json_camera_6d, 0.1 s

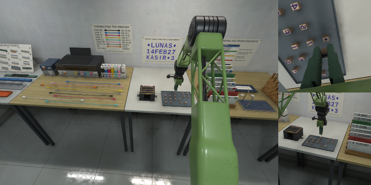R 321 -23 1171, 0 76 65, 6 -64 76, 13. Base. Camera 794, 0 -77 -64
{"arm": {"position": [0.321, -0.023, 1.171], "rotation": [-0.998, -0.037, 0.046, 0.059, -0.644, 0.762], "gripper": 0.013}, "base": [0.000, 0.000, 0.000]}

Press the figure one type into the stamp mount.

{"arm": {"position": [0.274, -0.039, 1.152], "rotation": [-0.998, -0.044, 0.053, 0.069, -0.644, 0.762], "gripper": 0.000}, "base": [0.000, 0.000, 0.000]}
